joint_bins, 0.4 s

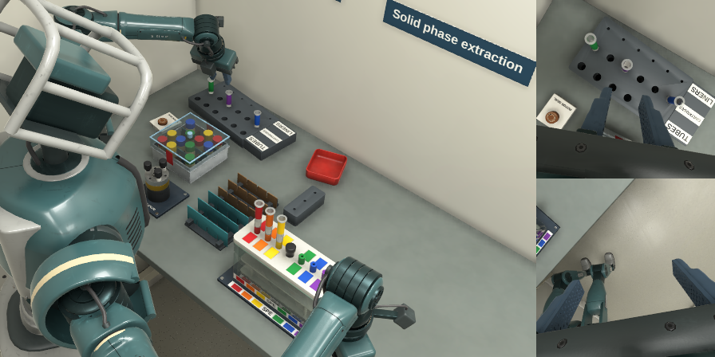R joints 101 77 -80 110 -80 108 -145, 381 -380 276, 0 0 -100, 0 -100 0, 110. L joints 116 82 -121 92 -110 72 61, 462 574 167, 27 33 -90, 73 -68 -3, 35. Torso joints 442. Base. Camera 59 -855 1188, 27 68 -68, 95 -32 6

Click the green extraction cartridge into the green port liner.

128 128 128 128 128 128 128 255 106 111 130 66 136 113 147 80 128 128 128 128
